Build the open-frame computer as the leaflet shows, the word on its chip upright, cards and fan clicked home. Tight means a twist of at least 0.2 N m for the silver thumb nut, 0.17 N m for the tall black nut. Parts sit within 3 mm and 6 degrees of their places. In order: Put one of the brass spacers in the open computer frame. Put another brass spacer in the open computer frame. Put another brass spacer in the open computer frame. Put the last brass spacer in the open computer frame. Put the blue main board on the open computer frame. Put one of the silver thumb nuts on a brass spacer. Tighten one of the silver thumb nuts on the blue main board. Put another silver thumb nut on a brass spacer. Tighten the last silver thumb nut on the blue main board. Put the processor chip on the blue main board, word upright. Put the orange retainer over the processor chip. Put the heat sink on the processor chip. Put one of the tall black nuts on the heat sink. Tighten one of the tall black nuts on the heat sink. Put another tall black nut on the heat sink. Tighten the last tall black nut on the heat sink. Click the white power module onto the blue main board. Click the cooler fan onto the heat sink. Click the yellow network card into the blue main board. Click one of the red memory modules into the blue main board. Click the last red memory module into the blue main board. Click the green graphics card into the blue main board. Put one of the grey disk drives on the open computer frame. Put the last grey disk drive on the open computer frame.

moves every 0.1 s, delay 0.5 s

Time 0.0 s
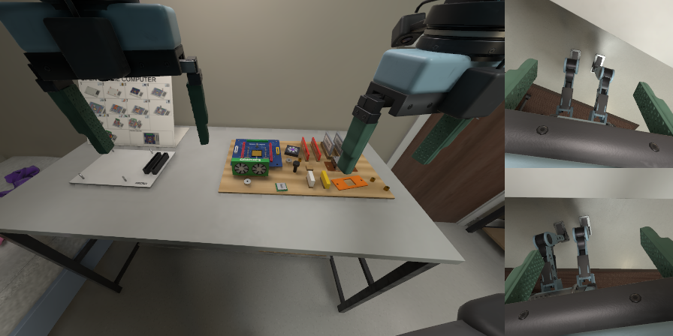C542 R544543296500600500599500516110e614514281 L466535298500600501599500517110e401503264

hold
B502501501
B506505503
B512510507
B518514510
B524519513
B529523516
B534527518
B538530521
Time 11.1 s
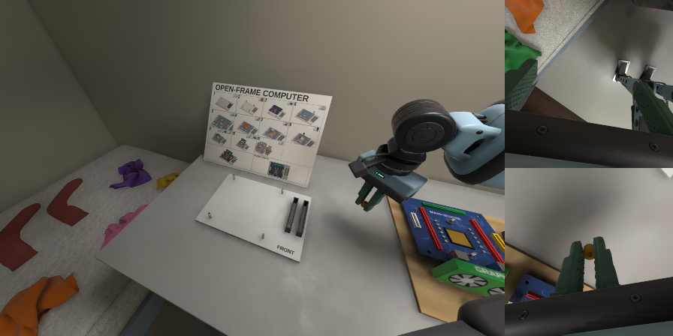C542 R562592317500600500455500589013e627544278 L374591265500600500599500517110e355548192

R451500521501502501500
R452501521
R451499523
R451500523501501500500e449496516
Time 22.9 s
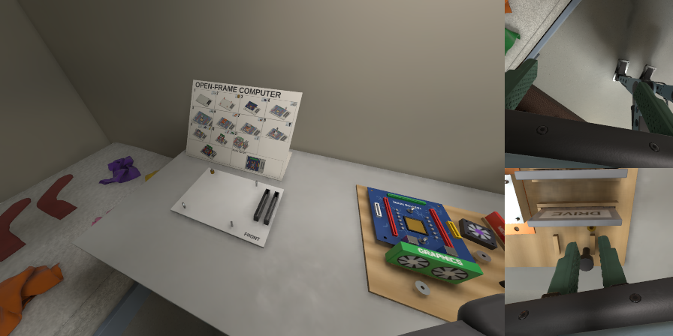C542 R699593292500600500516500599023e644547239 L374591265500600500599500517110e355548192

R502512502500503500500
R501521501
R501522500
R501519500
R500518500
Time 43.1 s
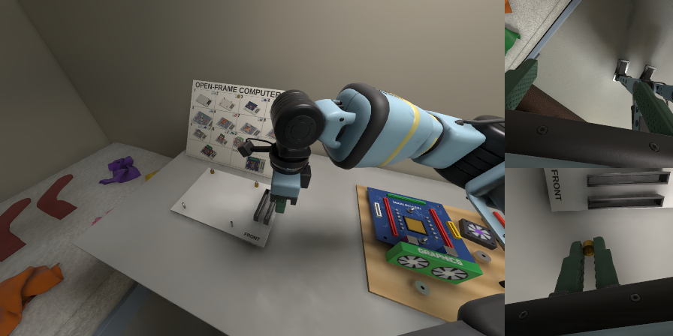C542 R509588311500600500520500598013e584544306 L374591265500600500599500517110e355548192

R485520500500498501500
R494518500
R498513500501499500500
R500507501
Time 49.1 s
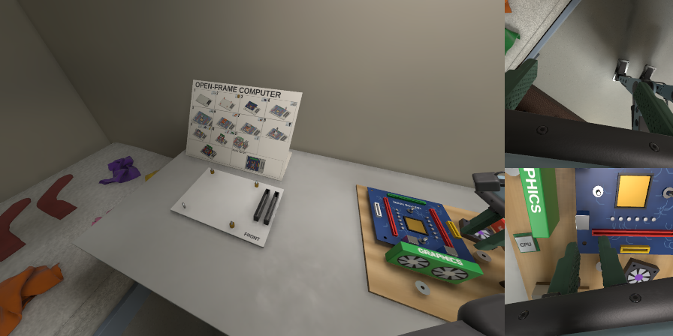C542 R618590289499600500513500599023e645547219 L374591265500600500599500517110e355548192

R549501478
R548501476
R548500474e495499485
R547500473e496502488
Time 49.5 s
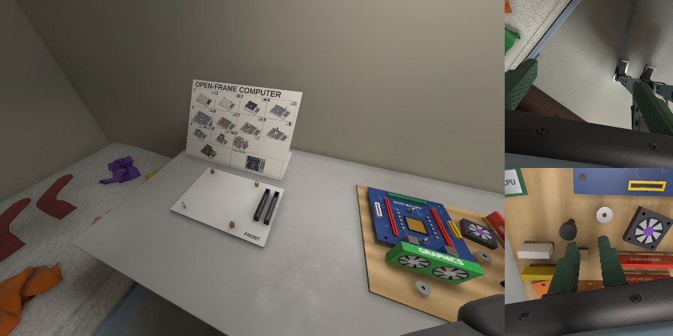C542 R640590281500600500512500599023e643547206 L374591265500600500599500517110e355548192

R545500471e496501489
R544501468e496499490
R542503466e497500492
R538505466e497501492
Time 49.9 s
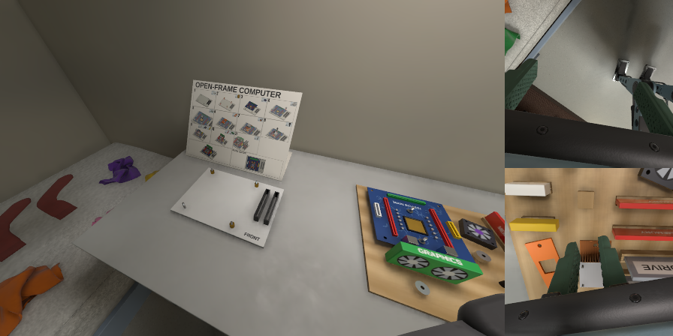C542 R662590270500600500512500599023e640547198 L374591265500600500599500517110e355548192

R532511468500499500500
R525516473
R516520482
R508521489
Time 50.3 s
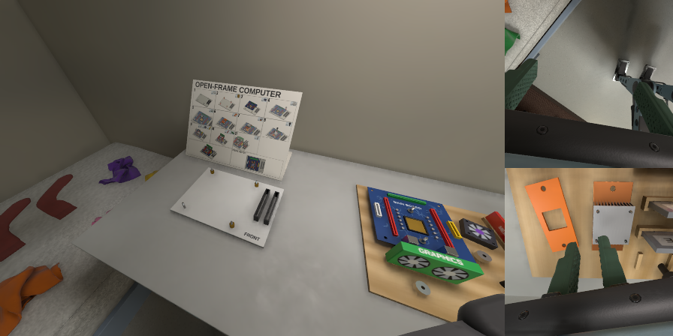C542 R681591256500600500512500599023e639547194 L374591265500600500599500517110e355548192

R503517495
R501512499500500499500
R500507501
R500504501
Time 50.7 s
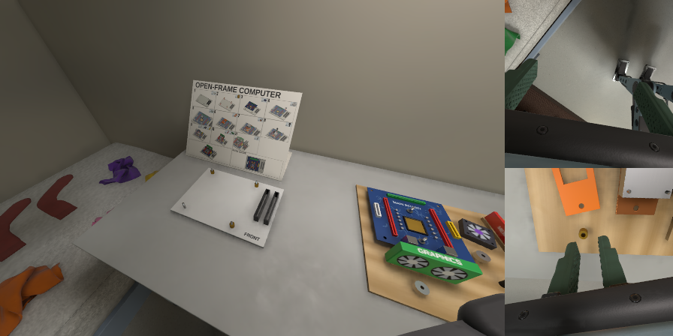C542 R692598245499600500511500599023e638549191 L374591265500600500599500517110e355548192

hold
hold
hold
R499505500500503500500
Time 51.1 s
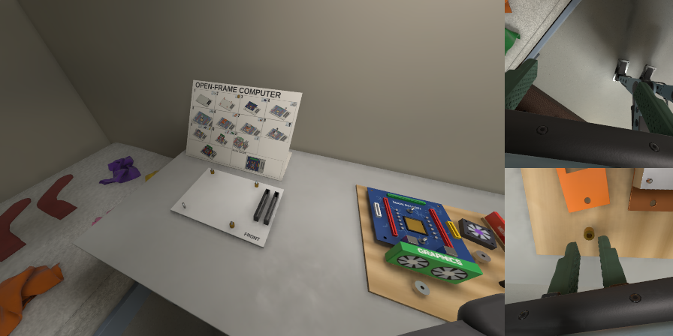C542 R693604243500600500511500599023e637550191 L374591265500600500599500517110e355548192

R498510500500505500500
R499512500500505500500
R500513500500503500500e501507502
R500512500e501507502
R500509500e499505499
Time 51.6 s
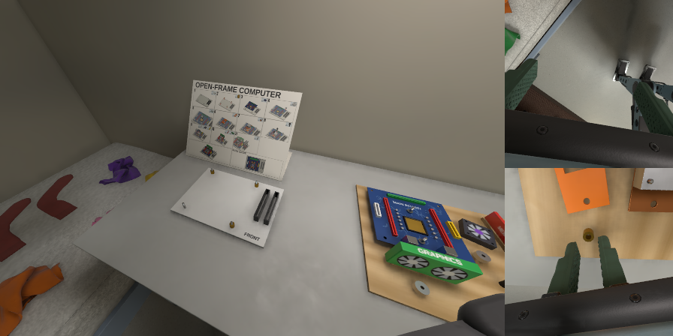C542 R692604244500600500511500599023e637551191 L374591265500600500599500517110e355548192

hold
hold
hold
R500500500500500500488
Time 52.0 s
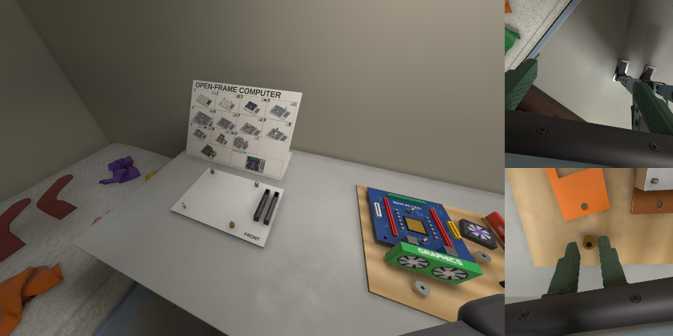C542 R692609243500600500517500599023e637552190 L374590265500600500599500517110e355548191

hold
hold
hold
hold
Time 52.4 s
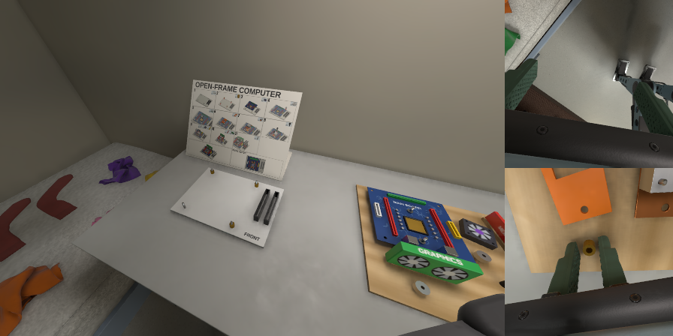C542 R692611243500600500517500599023e637553190 L374591265500600500599500517110e355548192

R500500500500500500497
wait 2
R500491500
R499482501
R493473504
R486468509
R473471517
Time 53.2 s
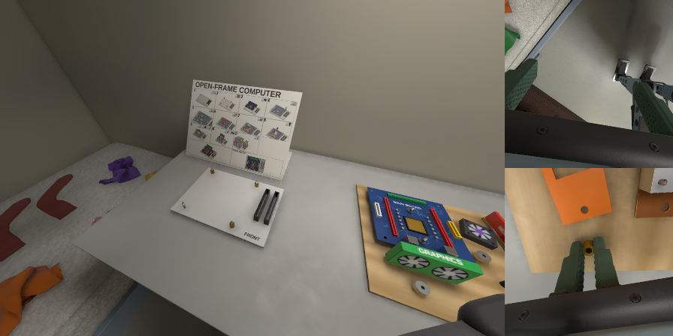C542 R692611243500600500517500599013e637553190 L374591265500600500599500517110e355548192

R461479523e498497496
R454487527e499501498
R452493528e501501502
R452497528e503501506
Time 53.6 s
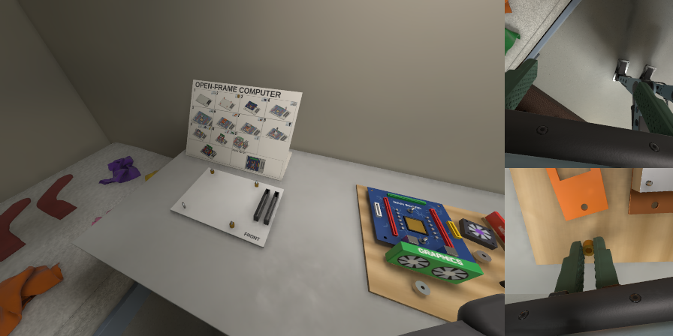C542 R690602245500600500517500599013e637549190 L374591265500600500599500517110e355548192

R452498528e504502509
R451497528
R450497528
R451497527500499501500
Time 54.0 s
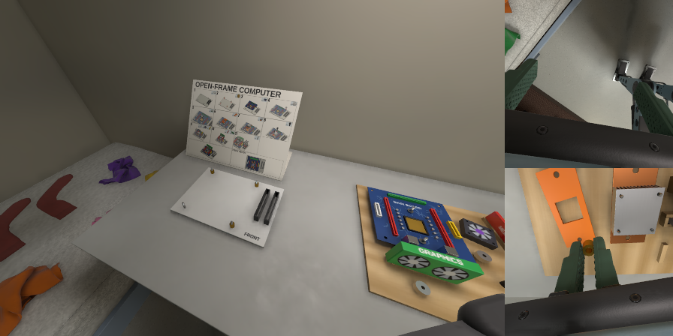C542 R673594255501600500517500599013e637548189 L374591265500600500599500517110e355548192

R451497526e509501526
R450497526e509501529
R450498526e509499533
R450498524e508499537
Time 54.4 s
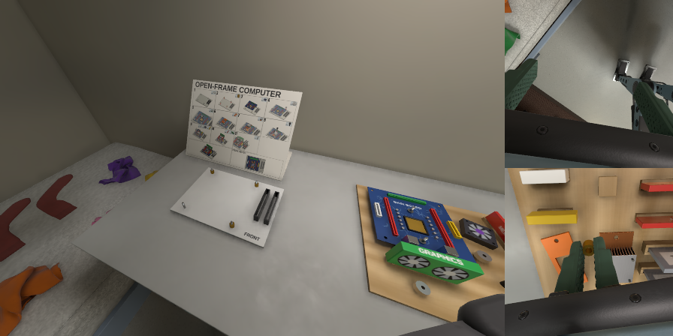C542 R652592267501600500517500599013e639548194 L374590265500600500599500517110e355548192

R450497524e507499541
R450498524e504498547
R450497524e501498552
R449497523
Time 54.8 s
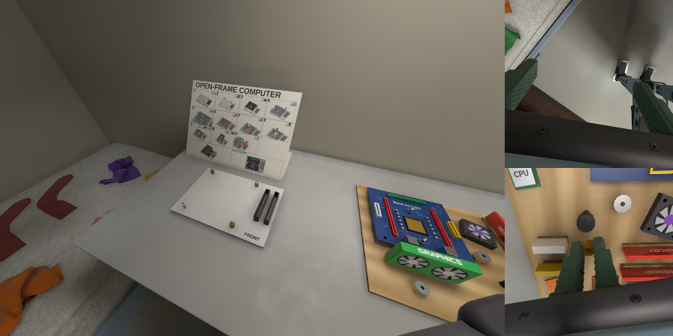C542 R630591279500600500516500599013e643547206 L374590265500600500599500517110e355547192

R449497522500499500500
R449498521
R448498520
R447498520
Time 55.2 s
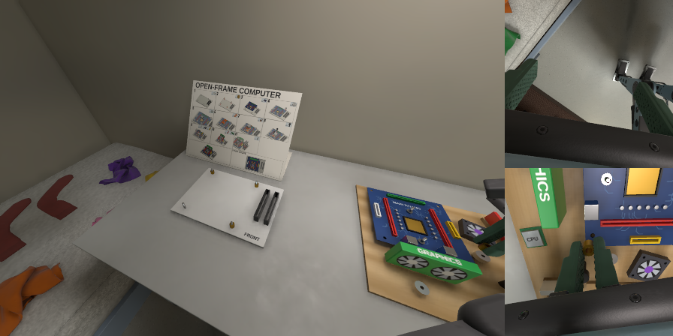C542 R609590290500600500516500599013e645547227 L374591265500600500599500517110e355548192

R447498519
R447498518e471497553
R447498516e466495550
R447498515e464497546
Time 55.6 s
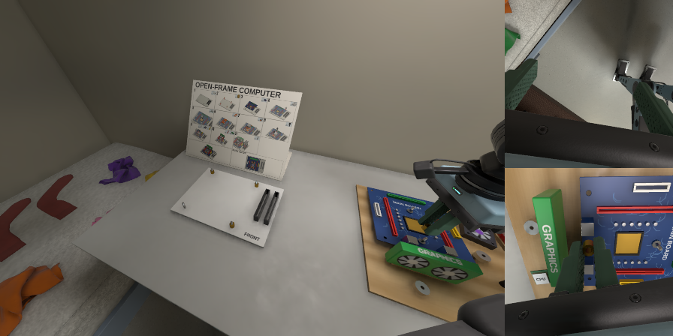C542 R586589300501600500515500599013e641547252 L374591265500600500599500517110e355548192

R447499514e459496543
R446498513
R446498512
R445499509500499501500
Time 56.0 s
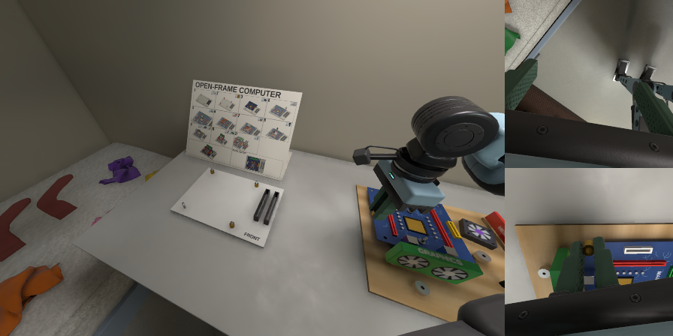C542 R563588308501600500516500599013e628546276 L374591265500600500599500517110e355548192

R445499507
R445498505e451495523
R444499503e450493519
R444499501
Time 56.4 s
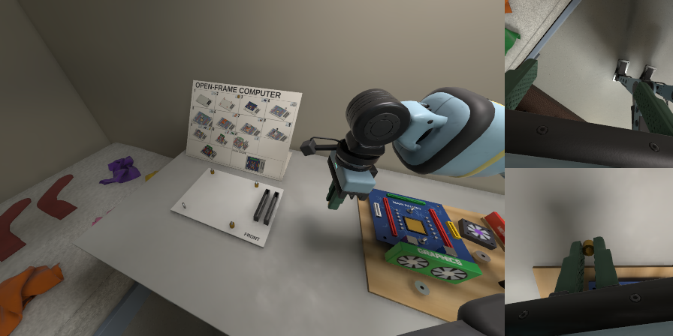C542 R540588314501600500516500599013e609545294 L374591265500600500599500517110e355548192

R446499498
R450503495
R455507493
R464513493
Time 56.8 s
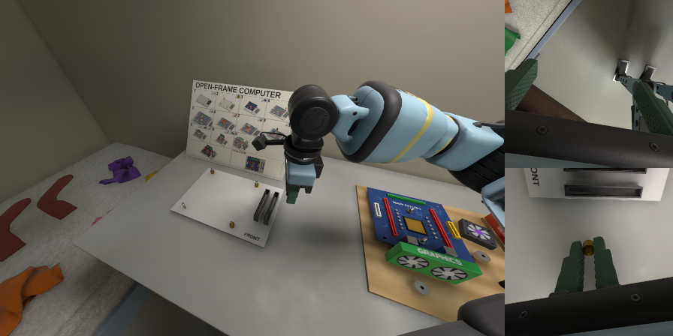C542 R516587317500600499515501599013e587543305 L374591265500600500599500517110e355548192

R474516494500499500500
R485517495e486505500
R493514498
R497507499
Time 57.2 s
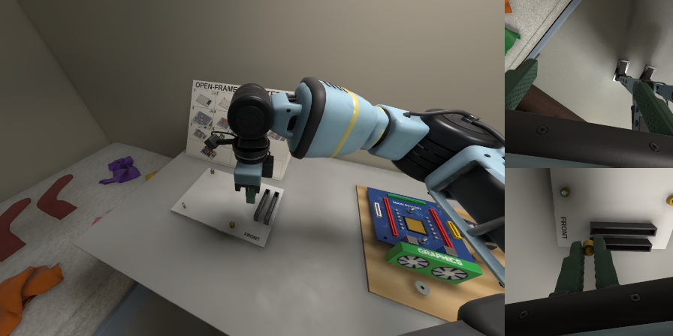C542 R493588316500600499515500599013e565544309 L374591265500600500599500517110e355548192

hold
R500500500
hold
B500501500
